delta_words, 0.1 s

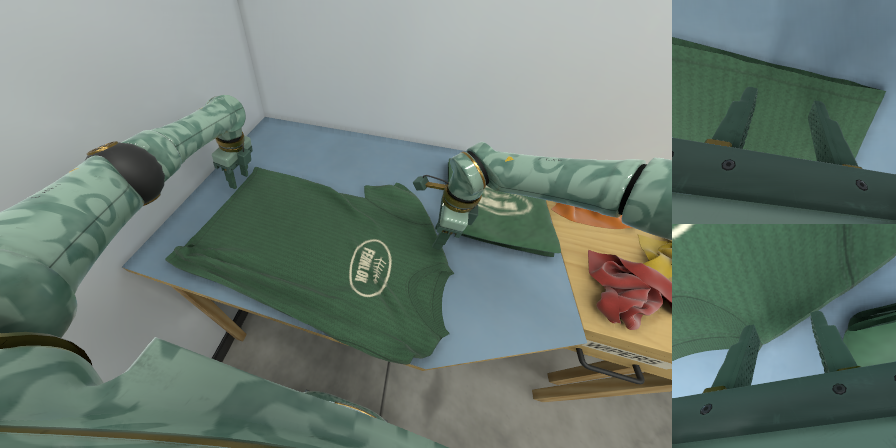R 256 498 358, 1 100 0, 35 -1 94, 50. L -294 501 573, -16 99 4, 35 2 94, 50. Base. Head 17 52. Camera 1383, 0 78 62, 100 0 0

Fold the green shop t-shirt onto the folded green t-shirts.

R down 16 away 2 tipaway 0 L right 1 down 15 away 2 tipaway 0 B500500500
